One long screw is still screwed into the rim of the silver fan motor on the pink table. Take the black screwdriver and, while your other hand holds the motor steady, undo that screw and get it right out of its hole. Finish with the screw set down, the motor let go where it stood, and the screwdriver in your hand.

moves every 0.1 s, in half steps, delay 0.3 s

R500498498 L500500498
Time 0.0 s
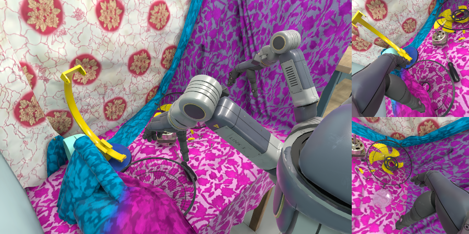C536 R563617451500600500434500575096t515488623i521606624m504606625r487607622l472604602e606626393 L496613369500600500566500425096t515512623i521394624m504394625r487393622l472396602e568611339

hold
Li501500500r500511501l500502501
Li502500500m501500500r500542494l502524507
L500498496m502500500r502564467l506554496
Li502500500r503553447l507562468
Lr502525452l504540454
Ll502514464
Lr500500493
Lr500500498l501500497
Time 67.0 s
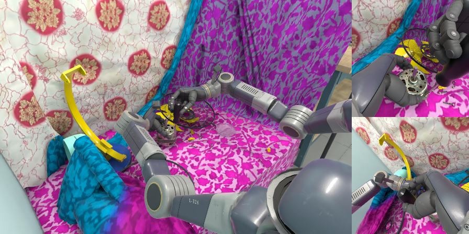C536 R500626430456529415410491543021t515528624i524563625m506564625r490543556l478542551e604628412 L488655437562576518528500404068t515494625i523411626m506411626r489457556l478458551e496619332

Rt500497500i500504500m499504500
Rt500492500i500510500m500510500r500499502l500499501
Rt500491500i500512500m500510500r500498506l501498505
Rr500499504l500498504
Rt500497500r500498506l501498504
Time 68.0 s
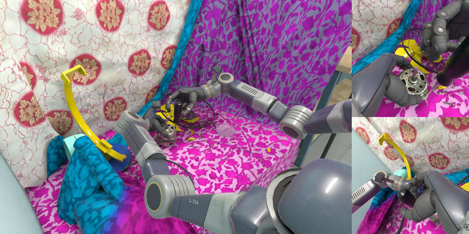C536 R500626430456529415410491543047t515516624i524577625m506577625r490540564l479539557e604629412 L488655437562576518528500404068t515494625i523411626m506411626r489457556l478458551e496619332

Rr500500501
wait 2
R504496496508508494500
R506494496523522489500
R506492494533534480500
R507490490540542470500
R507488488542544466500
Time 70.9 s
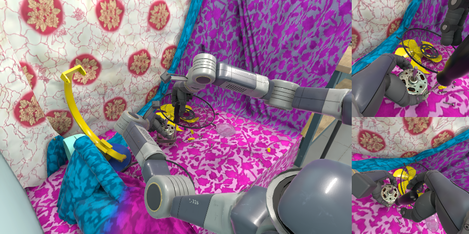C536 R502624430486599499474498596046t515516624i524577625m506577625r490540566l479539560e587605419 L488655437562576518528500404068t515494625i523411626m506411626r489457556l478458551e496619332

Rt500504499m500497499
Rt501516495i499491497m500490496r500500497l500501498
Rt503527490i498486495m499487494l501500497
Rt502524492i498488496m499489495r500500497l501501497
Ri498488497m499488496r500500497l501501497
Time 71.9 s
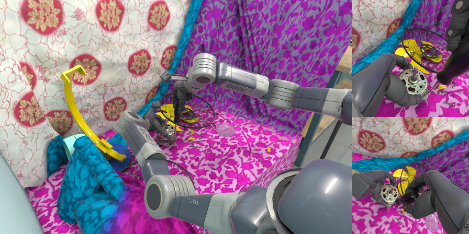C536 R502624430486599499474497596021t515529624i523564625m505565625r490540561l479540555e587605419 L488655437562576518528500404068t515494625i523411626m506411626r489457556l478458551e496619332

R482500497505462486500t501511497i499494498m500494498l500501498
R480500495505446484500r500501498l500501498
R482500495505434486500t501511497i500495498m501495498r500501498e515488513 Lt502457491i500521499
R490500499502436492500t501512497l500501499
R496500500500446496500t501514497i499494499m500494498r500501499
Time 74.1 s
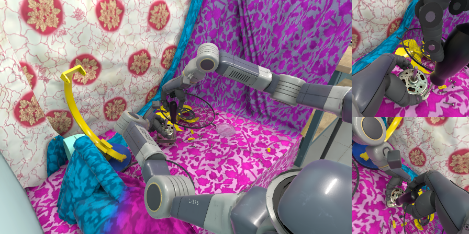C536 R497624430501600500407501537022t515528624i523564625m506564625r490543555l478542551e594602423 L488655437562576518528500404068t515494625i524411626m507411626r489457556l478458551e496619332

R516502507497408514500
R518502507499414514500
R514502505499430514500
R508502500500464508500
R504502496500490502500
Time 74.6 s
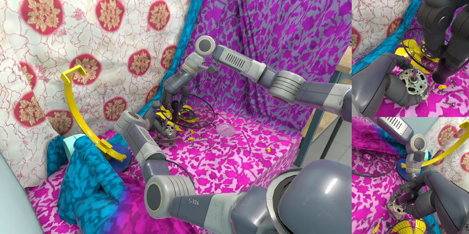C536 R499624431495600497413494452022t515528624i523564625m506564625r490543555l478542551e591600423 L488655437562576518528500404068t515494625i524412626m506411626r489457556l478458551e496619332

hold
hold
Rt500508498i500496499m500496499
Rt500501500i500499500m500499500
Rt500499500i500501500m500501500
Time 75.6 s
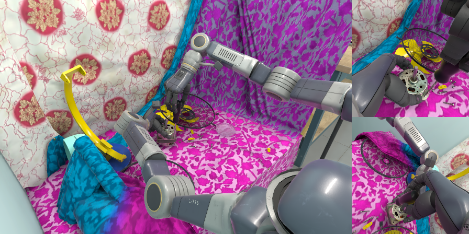C536 R501625432490599494433489427026t515525624i524566625m506567625r490543555l478542551e585596421 L488655437562576518528500404068t515494625i524412626m506411626r489457556l478458551e496619332

Rm500505500r500499504l501498506
Rr500498507
Rl500499502
R502498498r500499505l500500502
Rr500500502
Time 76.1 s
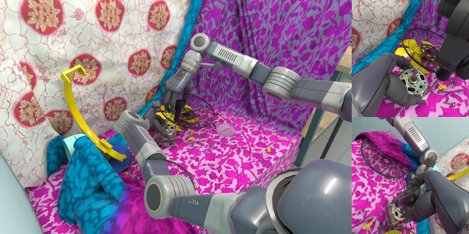C536 R501625432490599494433489427046t515516624i524577625m506578626r490541561l478540556e586596421 L488655437562576518528500404068t515494625i524412626m506411626r489457556l478458551e496619332

hold
hold
R504498502500506500500l501499501
R506498506498514498500
R508500506496534498500e533522512
R508500506494556498500e553536517
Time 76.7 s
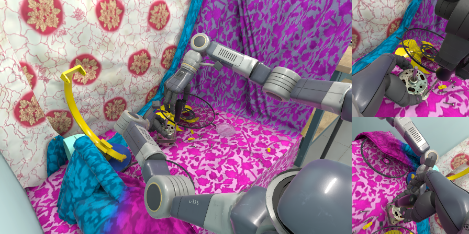C536 R501625432490599494432489427047t515516624i524577625m506578626r490540566l478540559e585596421 L488655437562576518528500404068t515494625i524412626m506411626r489457556l478458551e496619332

R506500504490576497500e561546513
R502500500488590495500
R502500496486594495500e540540498
R502498496486594495500
R500496496486596495500
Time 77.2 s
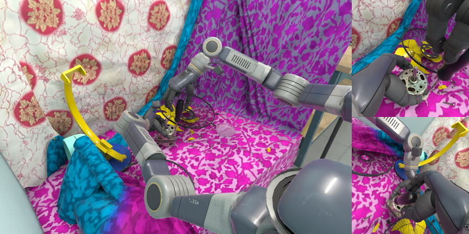C536 R502625434490599494405488470047t515516624i524577625m506578626r490540566l479539560e597604424 L488655437562576518528500404068t515494625i524412626m506411626r489457556l478458551e496619332

R500498498486598493500
R500498498484600493500
R500498498484602493500e445478489
R500498498486592491500
R502498500488576491500
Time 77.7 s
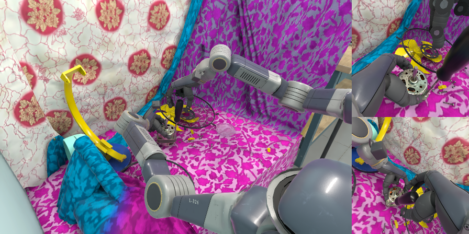C536 R502625434488599491419496558047t515516624i524577625m506578626r490540566l479539560e602610423 L488655437562576518528500404068t515494625i524412626m506411626r489457556l478458551e496619332

R502498500492548496500
R502498498496520498500
hold
hold
Ri500499500m500499500
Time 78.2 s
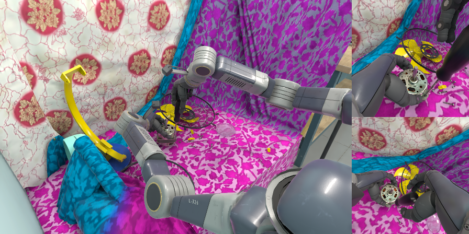C536 R502625434486598489473507596047t515516624i524577625m506578626r490540566l479539560e589605420 L488655437562576518528500404068t515494625i524412626m506411626r489457556l478458551e496619332

Rt500509500i500491500m500490500
Rt500512500i500488500m500488500
Rt500511500i500488500m500488500
Rt500503500i500495500m500494500
Rt500502500i500497500
Rt501507498i499497499m500496498l500500499
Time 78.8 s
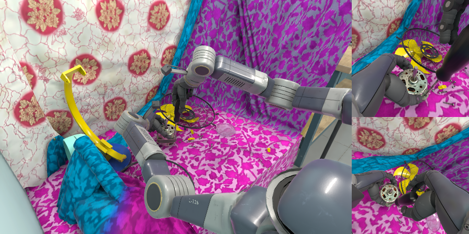C536 R502625434487598489473507596033t515522624i524570625m506570626r490540566l479539560e588605419 L488655437562576518528500404068t515494625i524412626m506411626r489457556l478458551e496619332

Rt502521494i499491497m500491496r500500498l500500498
Rt503529489i498486495m500486493r500500497l501500497
Rt502525491i498488496m500488494
Rt501516495i499492498m499490496r500500497l501501497
Rt500514496i499493498m499491497r500500497
Rt500512496l500500498
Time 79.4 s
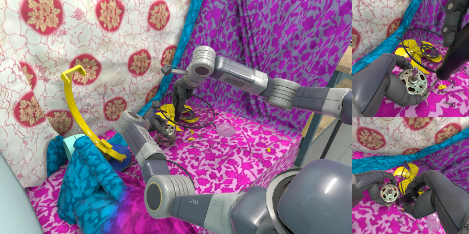C536 R502625434487598489473507596020t516529624i524563625m506565625r491540564l479539558e588605419 L488655437562576518528500404068t515494625i524412626m506411626r489457556l478458551e496619332

Rt500511498i499494499m500492498r499500497l500500498
Rt500509498i499495499m500493498l500500498
Ri499496499m500494498r500501497l500500498
R500498498t500509498i500498499m500495498r500501498l500501498
Rt500507498m500496498
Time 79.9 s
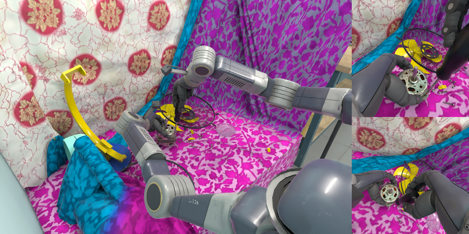C536 R502625434487598489473507596020t515528624i524563625m506565625r491540560l479539554e588605419 L488655437562576518528500404068t515494625i524412626m506411626r489457556l478458551e496619332

Rt500506499i500498500r500501499
Rr500502499l500501499
hold
R500498498502494498500t500507498i499498499
R493498490510470495500m500496499r499501500
R483496481518444493500t500506498l500500501e510492509
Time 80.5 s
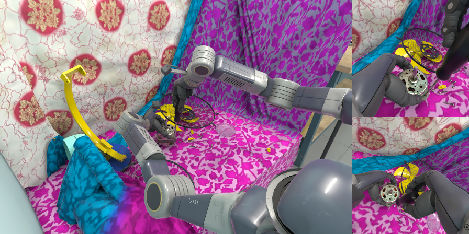C536 R502625434487598489473507596022t515527624i524563625m506565625r490541557l479541552e588605419 L488655437562576518528500404068t515494625i524412626m506411626r489457556l478458551e496619332

R481496481519418491500e521490515
R483498483515400489500t500509498i500497499m500495498e525494515
R489498489510398493500t500511498i500496499m500494498e525500511
R494498494506398498500t501515496i499494498m500492497r500500499l500500499e520500509
R500500496502400500500t501517495i499493498m500491497
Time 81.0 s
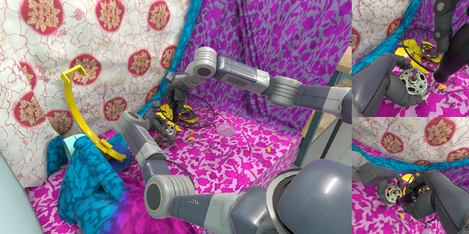C536 R499624431496600496438500578022t515527624i523563625m506565625r490543557l478541552e590603421 L488655437562576518528500404068t515494625i524412626m506411626r489457556l478458551e496619332

R506498498502402502500t501515496i499494498m500492497e500488504
R510498495506400506500t500513496
R517500491509396511500i499495499
R519500489511408511500t500512497
R519500491511428511500i499496499m500493497
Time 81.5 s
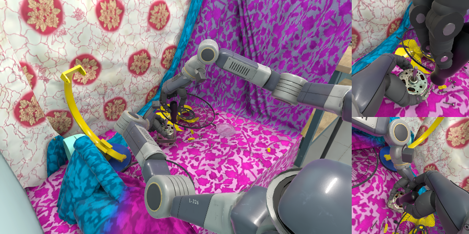C536 R497624429500600501400500493020t515529624i524562625m506565625r490543556l478541551e594602424 L488655437562576518528500404068t515494625i524412626m506411626r489457556l478458551e496619332

R514500493508456508500t500510498m500494498
R506500496504482502500t500507498i499498499m500495498
hold
Rt500506499i500499500m500496499
R502498498
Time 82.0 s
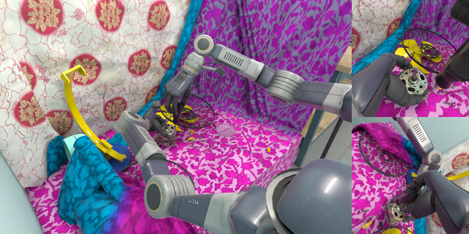C536 R501624428488599506431496427021t515528624i524562625m506565625r490543556l478541551e590600422 L488655437562576518528500404068t515494625i524412626m506411626r489457556l478458551e496619332

Rt500503500i500499500m500498500
Rt500499500i499500500m500500499
Rt500498500i500502500m500502500
Rt500497500i500503500m500503500
Rt500496500i500505500m500504500 Lt504457491
Rt500490500i500512500m500511500r500500503l501499503
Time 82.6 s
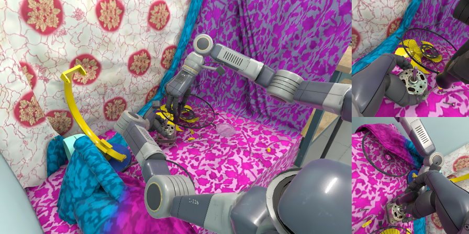C536 R501624428489599506433497426023t515526624i523563625m506565625r490543556l478541551e590600422 L488655437562576518528500404068t515494625i524412626m506411626r489457556l478458551e496619332

Rt500492500i500511500r500499504
Rr500498507l501498506
hold
Ri500501500r500500503l500500503
Ri500501500r500500502l500500502
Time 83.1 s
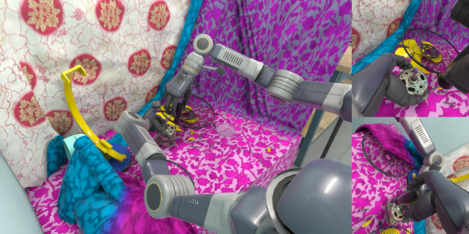C536 R501624428489599506432497426044t515517624i524575625m506577626r490542559l478540553e590600422 L488655437562576518528500404068t515494625i524412626m506411626r489457556l478458551e496619332

Rr500500502
Rl501500502
Rr500500502
Rr500499501l501500501
hold
R502500498500502502500
R504498496498522502500
R506498496494548504500e542528510
R506500498492574506500
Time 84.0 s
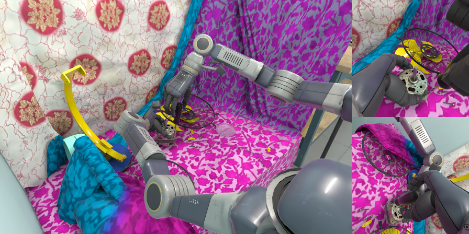C536 R501624428489599506432497426047t515516624i524578625m506578626r490540566l479539559e590600422 L488655437562576518528500404068t515494625i524412626m506411626r489457556l478458551e496619332

R504500496490590505500e544552496
R502498494488598507500e517570475
R500498498487602509500
R500498498488602507500
R500498498488604507500
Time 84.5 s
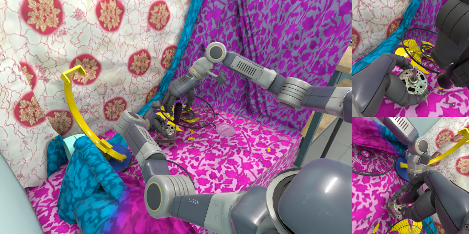C536 R502625427489599507405491470047t515516624i524578625m506578626r490540566l479539559e600609423 L488655437562576518528500404068t515494625i524412626m506411626r489457556l478458551e496619332

R500498498488606507500
R500500498486606507500
R500500498488596507500e435478478
R502498498492578504500
R502498498494550502500
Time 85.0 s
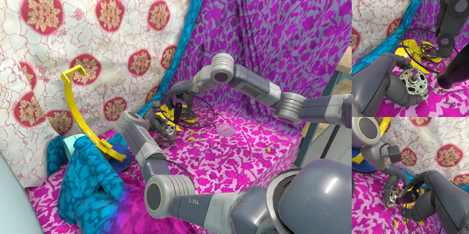C536 R502624427487599506424486564047t515516624i524578625m506578626r490540566l479539559e595618417 L488655437562576518528500404068t515494625i524412626m506411626r489457556l478458551e496619332

R502500498498522500500
hold
hold
Rt500501500m500499500
Rt500509500i500491500m500490500
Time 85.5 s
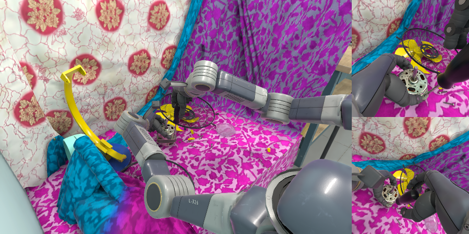C536 R502624427487599507475490596047t515516624i524578625m506578626r490540566l479539559e583614412 L488655437562576518528500404068t515494625i524412626m506411626r489457556l478458551e496619332

Rt500512500i500488500m500488500
Rt500512500i500488500m500488500
Rt501505499i500498500m500497499
Rt502517495i499492498m500491496r500501498l500500498
Rt503527490i498488496m499487494r500500497
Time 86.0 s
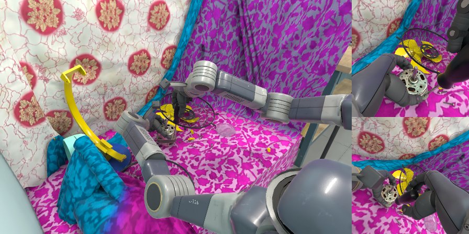C536 R502624427487599507475490596029t515525624i524569625m506568626r490540566l479539559e583614412 L488655437562576518528500404068t515494625i524412626m506411626r489457556l478458551e496619332

Rt503527490i498486496m499485494l501500497
Rt502526490i498487496r500500497
Rm500485494r500500497l501501498
Rt501524492m500486495l500500498
Rt501520493i499490497m500488496r500500497l500500498
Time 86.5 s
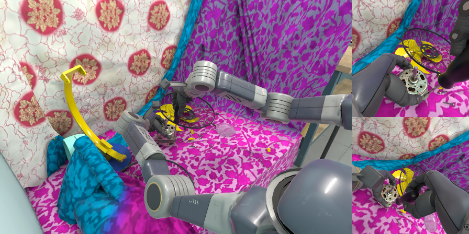C536 R502624427487599507475490596020t516530623i523565625m505565625r490540563l479539557e583614412 L488655437562576518528500404068t515494625i524412626m506411626r489457556l478458551e496619332

R496498504498482496500t501517495i499492498m500490497l500500498
R485496511495456488500t500515495i499493498m500491497r500501497l500501498
R481496513495430482500t500513496i499494498m500492497l500501498e519480523
R482498507499408482500t500511497i500495499m500493498r500501498l500501498e529482528
R488498503501396488500i500496499r500501498
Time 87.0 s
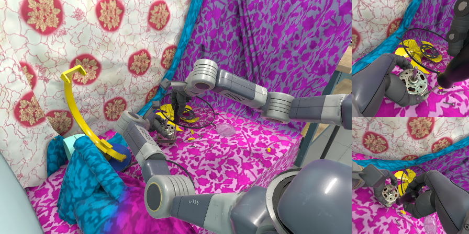C536 R501624428489599505464492593020t515530624i523565625m506565625r490540559l479540554e584614412 L488655437562576518528500404068t515494625i524411626m506411626r489457556l478458551e496619332

R494498502500394494500i499495499l500501499
R500500502500394500500t500512497m500493497r500501499l500501499
R504500500500396504500
R510500501500398506500
R516500501501398510500i500496499r499502499
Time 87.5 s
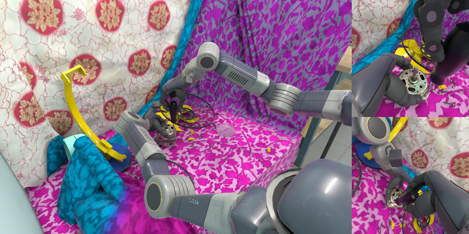C536 R497624430501600500404501529021t515529624i524565625m506565625r490541556l478541551e590610418 L488655437562576518528500404068t515494625i524412626m506411626r489457556l478458551e496619332

R518500501503404514500
R520500501503420516500
R518500499503444514500
R510500499502474508500
hold
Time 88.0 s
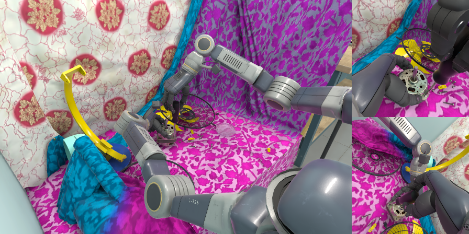C536 R500624430492600499420493440021t515529624i524564625m506565625r490543556l478542551e587604419 L488655437562576518528500404068t515494625i524412626m506411626r489457556l478458551e496619332

hold
Rt499510497i499497499m500495498
Rt500504499i500499499m500498499
Rt500499500i500501500m500501500
Rt501498500i500502500m500502500
Rt500497500i500503500m500503500
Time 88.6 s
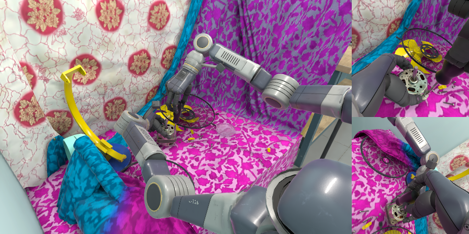C536 R501624430487599498433489427021t515529624i524564625m506565625r490543555l478542551e586602419 L488655437562576518528500404068t515494625i524412626m506411626r489457556l478458551e496619332

Rt500496500i500504500m500504500
Rt500489500i500510500m500510500r500499502l500499501
Ri500509500r500498506l501498505
Ri500507500r500498504l500498504
Rm501502500r500498507l501498506
hold
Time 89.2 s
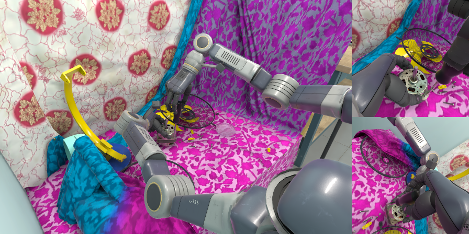C536 R501624430487599498432490427032t515523624i524570625m506571625r490543556l478542551e586602419 L488655437562576518528500404068t515494625i524412626m506411626r489457556l478458551e496619332

Rr500499505l501500504
Rr500500502l501500502
Rr500500502
Rr500500501
hold
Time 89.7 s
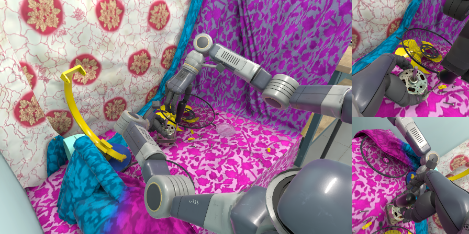C536 R501624430487599498432490427046t515516624i524577625m507577625r490540564l479539558e586602419 L488655437562576518528500404068t515494625i524412626m506411626r489457556l478458551e496619332

R502498498500502500500
R504498500498524500500
R506498500494550498500e542536508
R508500500490576497500 Lt502457491
R504500498488596499500
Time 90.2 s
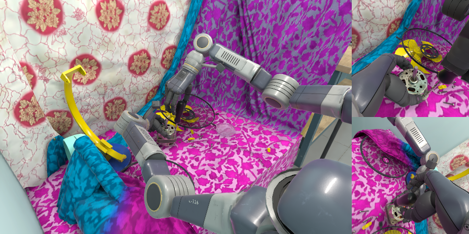C536 R501624430487599498432490427047t515516624i524577625m507577625r490540566l479539559e586602419 L488655437562576518528500404068t515494625i524412626m506411626r489457556l478458551e496619332

R502498496486602499500
R500498496486602499500
R500498496486604499500
R500498498486604499500
R500498498484606499500
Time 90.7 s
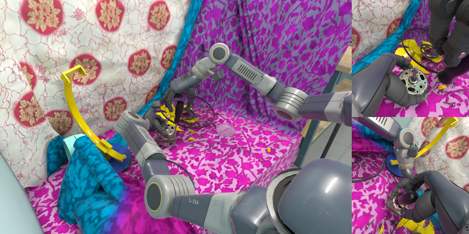C536 R502624431488599498401488494047t515516624i524577625m507577625r490540566l479539559e598616419 L488655437562576518528500404068t515494625i524412626m506411626r489457556l478458551e496619332

R500498498484606497500
R500498498488592497500e439474483
R500498498490574497500
R502498498494544498500
R502500498498516498500
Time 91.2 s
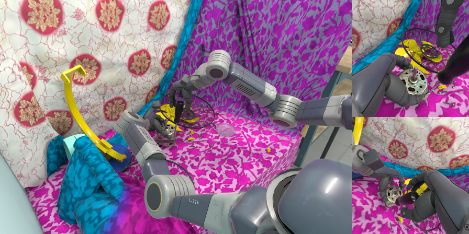C536 R502624431486599497442494581047t515516624i524577625m507577625r490540566l479539559e591618414 L488655437562576518528500404068t515494625i524412626m506411626r489457556l478458551e496619332

hold
R502498498
R502498498
R504498500500500502500
R506500502498500504500
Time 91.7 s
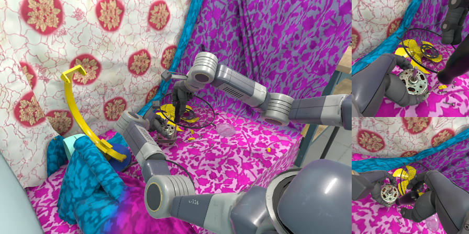C536 R502624431486599497474499597047t515516624i524577625m507577625r490540566l479539559e583615412 L488655437562576518528500404068t515494625i524412626m506411626r489457556l478458551e496619332

hold
hold
hold
Rt500506500i500494500m500493500
Rt500512500i500489500m500488500
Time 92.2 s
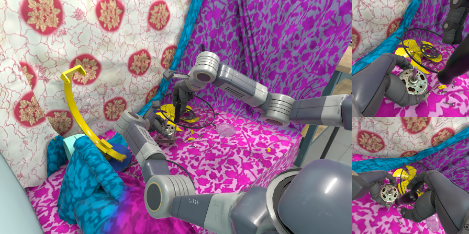C536 R503624431485599496474499597047t515516624i524577625m507577625r490540566l479539559e584615412 L488655437562576518528500404068t515494625i524412626m506411626r489457556l478458551e496619332

Ri500489500m500488500
Rt500509500i500496500m500495500
Rt500502500i500496500m500497500
Ri499499500m500498499
Rt502515495i498492498m499490496r500500498l500500498
Rt503523492i498489497m499488495r500500497
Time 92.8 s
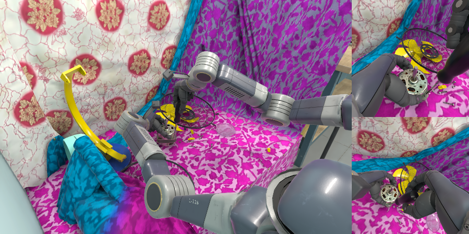C536 R503624431485599496474500597025t515527624i524567625m507567625r490540566l479539559e584615412 L488655437562576518528500404068t515494625i524412626m506411626r489457556l478458551e496619332

Rt502521493i499491497l501500497
Rt501520494i499490497m500488496r500500497
Rr500500497l501501497
Rt501519494m500489496
Rt501517495i499492498m499490496r500500497l500500498
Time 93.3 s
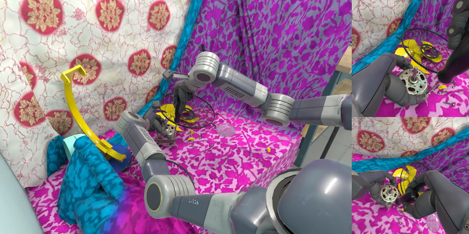C536 R502624431485599496474500597020t515529623i523564625m506564625r490540563l479539557e584615412 L488655437562576518528500404068t515494625i524412626m506411626r489457556l478458551e496619332

R496498498502490498500t501515496i499494499m499492497r500501497l500500498
R486496495507464490500t500514496l500500498
R478496493511436485500t500513496r500501497l500501498
R476498493511412483500t500513497i499495499m500493498e519484521
R482500493509396486500i499495498m500493497r500501498l500501499e525486523
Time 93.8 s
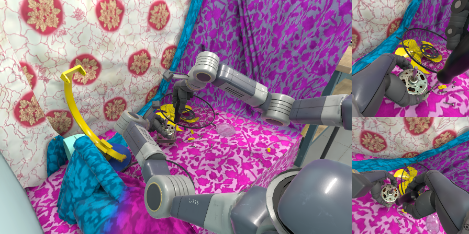C536 R502624431487599497467499595021t515528624i524564625m506564625r490540559l479540553e584615412 L488655437562576518528500404068t515494625i524412626m506411626r489457556l478458551e496619332

R490500495504392492500l500501499e525490519
R498500498500392498500
R502500502498394502500m500493498r499502499l500501499
R506500504498396504500
R510500507495400510500t500514496
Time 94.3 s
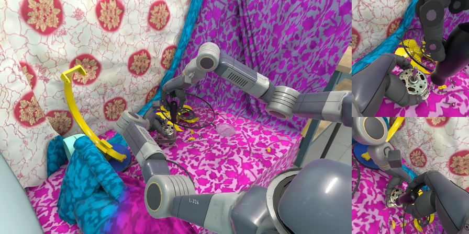C536 R497624430501600500406501533021t515528624i523564625m506564625r490542556l478541551e589611417 L488655437562576518528500404068t515494625i524412626m506411626r489457556l478458551e496618332

R514500509495404514500
R515502511495418516500
R513502511495432514500
R510502507497458510500
R506500500500484504500
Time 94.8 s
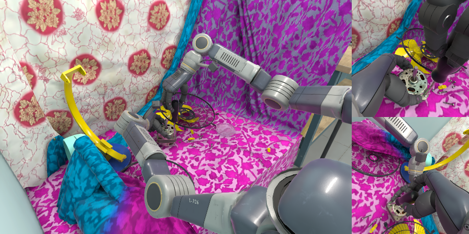C536 R499624432495600495418493443021t515528624i523564625m506564625r490543556l478542551e585603418 L488655437562576518528500404068t515494625i524412626m506411626r489457556l478458551e496618332

hold
hold
hold
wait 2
R504502496
hold
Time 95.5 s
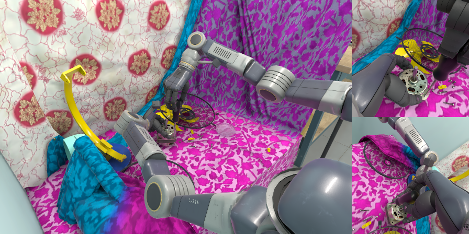C536 R500624433491599491436487424021t514528624i523564625m506564625r490543556l478542551e579594417 L488655437562576518528500404068t515494625i524412626m506411626r489457556l478458551e496618332

hold
Rt500511497i500496499m500493497 Lt504457491m500524494
Rt500505499i500498500m500497499
Rt500499500i500501500m500501500
Rt500498500i500502500m500502500
Rt500497500i500503500m500503500
R502500498t500496500i500504500m500504500
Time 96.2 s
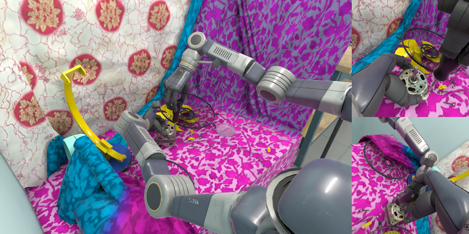C536 R500624433491599491436487424022t514528624i524564625m506565625r490543556l478542551e579595417 L488655437562576518528500404068t515494625i524412626m507411626r489457556l478458551e496618332

Rt500490500i500511500m500511500r500498504l500499503
Rr500499504
Rr500498507l501498506
Rr500500504l501499504
Rt501499500r500500504l500500503
